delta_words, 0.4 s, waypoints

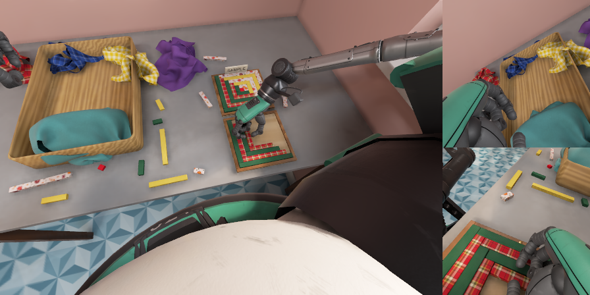R 107 535 294, 10 93 -36, -97 2 -23, 9, tips 18 30 107, 18 64 108, 6 43 68, -10 41 60, -22 40 54. L -338 246 252, 0 100 0, 47 0 -88, 9, tips 18 -30 107, 18 -64 108, 6 -43 74, -10 -40 66, -22 -39 59. Base. Head -27 61. Camera 549, 3 90 43, 100 -3 0

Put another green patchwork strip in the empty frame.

R left 1 up 6 near 1 tipaway 0 open 1t500500501i500499500m500500505r500500503l501499506 L open 1t500501500i500500500m500500500r500500500l500500500
